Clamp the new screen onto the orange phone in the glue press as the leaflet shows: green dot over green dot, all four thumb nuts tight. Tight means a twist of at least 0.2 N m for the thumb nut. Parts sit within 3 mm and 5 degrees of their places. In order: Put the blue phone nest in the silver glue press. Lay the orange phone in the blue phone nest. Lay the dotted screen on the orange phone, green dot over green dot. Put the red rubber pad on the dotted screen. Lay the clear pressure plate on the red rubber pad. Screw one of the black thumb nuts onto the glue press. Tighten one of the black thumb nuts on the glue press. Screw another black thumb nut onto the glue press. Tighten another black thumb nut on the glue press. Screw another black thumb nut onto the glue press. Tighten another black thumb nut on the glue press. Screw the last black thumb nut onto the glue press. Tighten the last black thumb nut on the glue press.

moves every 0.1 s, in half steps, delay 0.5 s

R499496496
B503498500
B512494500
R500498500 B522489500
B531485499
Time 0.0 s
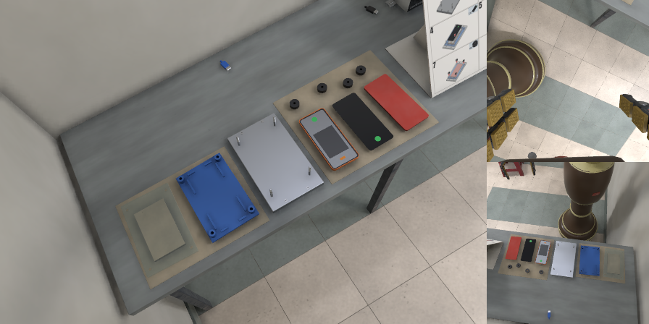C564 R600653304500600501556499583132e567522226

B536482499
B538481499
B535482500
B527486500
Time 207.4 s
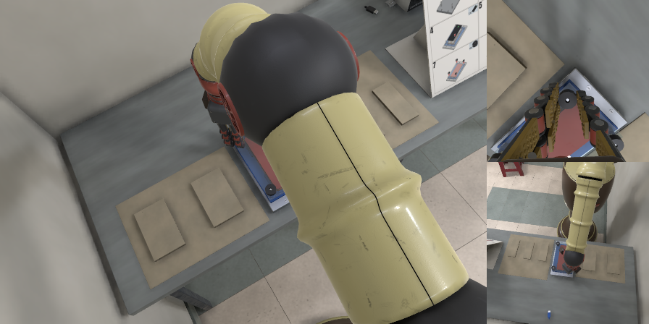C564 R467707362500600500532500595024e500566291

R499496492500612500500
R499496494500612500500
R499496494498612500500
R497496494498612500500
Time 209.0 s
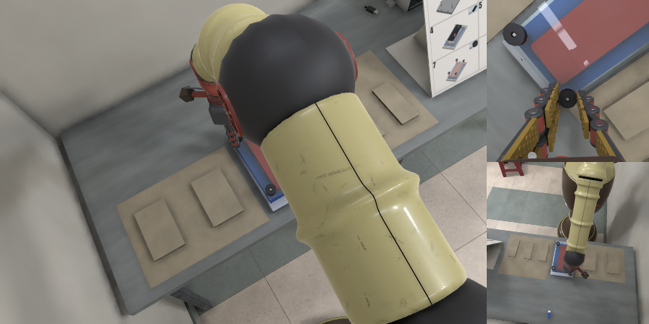C564 R467707362500600500488500401024e500566291

R501494496500580500500
R499494496500554500500
R499494496500528500500
R499494496500512500500
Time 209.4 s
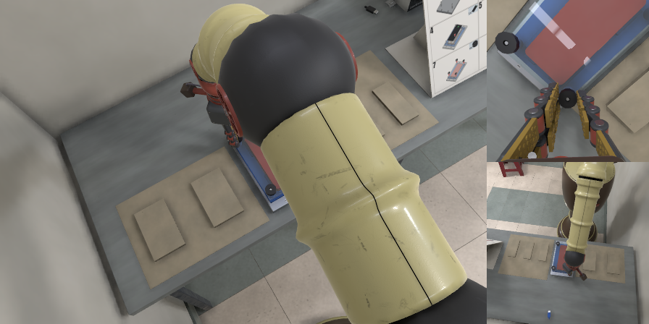C564 R467707362500600500470500405024e500566291

hold
hold
R499494496500500500514
R499494496500500500512
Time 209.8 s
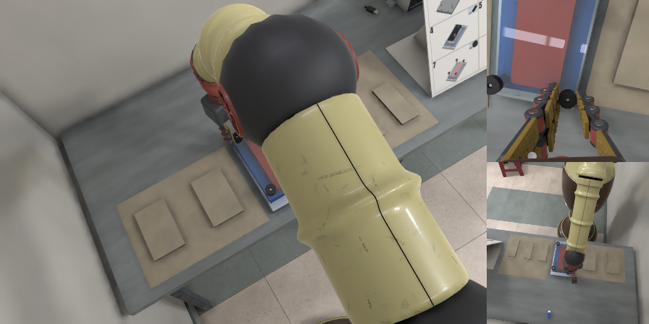C564 R467707362500600501424500435024e500566291

hold
hold
hold
hold
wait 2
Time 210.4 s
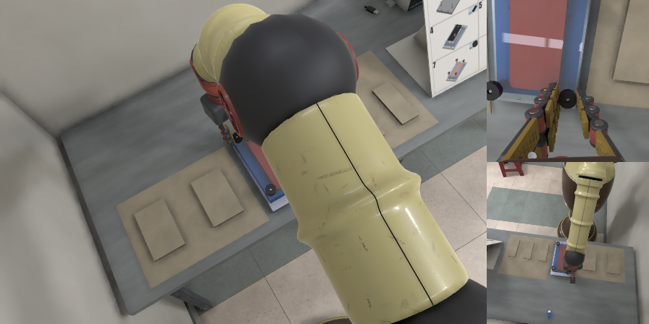C564 R467707362500600500421500439023e500566291

hold
hold
hold
R501480496500500500540
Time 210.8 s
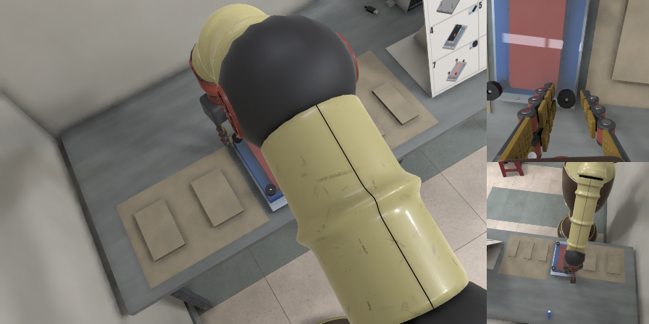C564 R467707362500600500421500439036e500566291

R501462496500500500540
R500440498500500500540
R500426498500500500540
R500414498500500500540
R501412496500500500540
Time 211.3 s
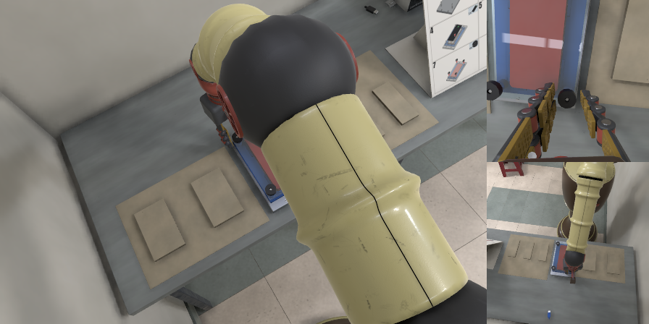C564 R467707362500600500421500439036e500566291

R502418498500500500540
R500428500500500500540
R500446498498500500540
R499462496498500498538
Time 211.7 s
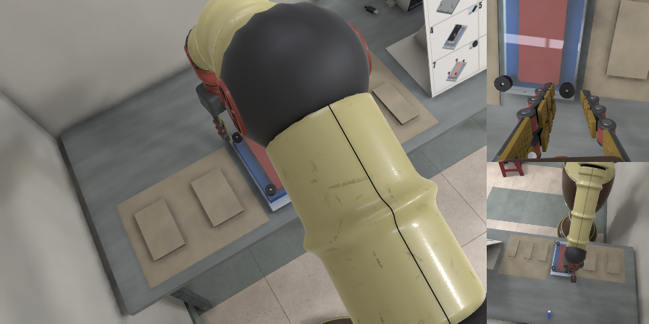C564 R467696362500600501421500439039e501560287

R500478498
hold
hold
hold
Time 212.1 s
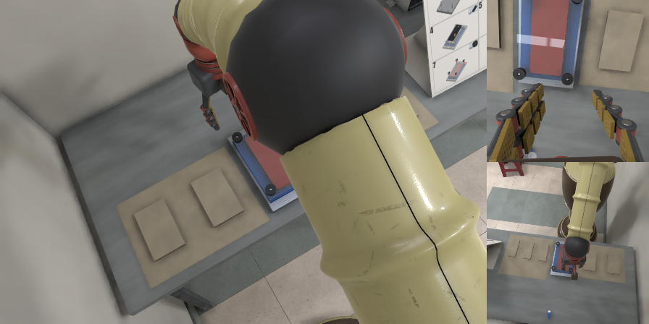C564 R467679362500600501421500439072e504551282

hold
R501496496
hold
hold
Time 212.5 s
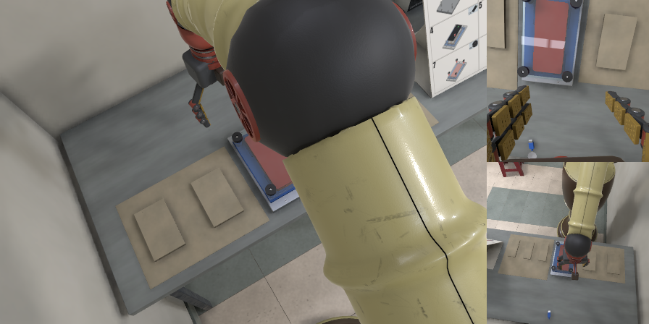C564 R467675362500600500421500439107e504549281

hold
hold
hold
hold
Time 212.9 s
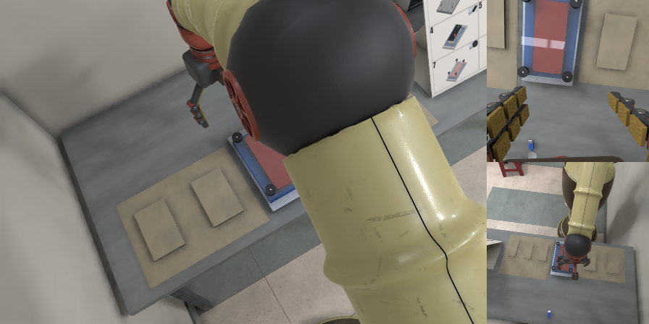C564 R467675362500600500421500439110e504549281

hold
hold
hold
hold
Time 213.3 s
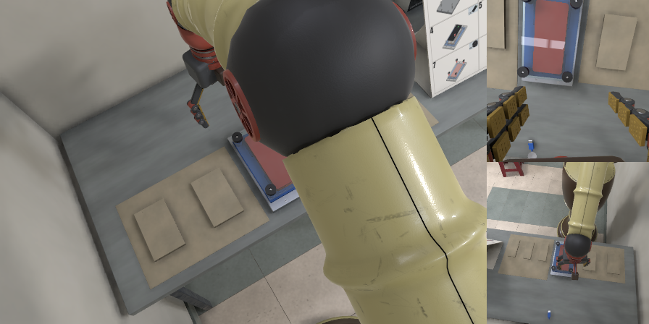C564 R467675362500600500421500439110e504549281

done
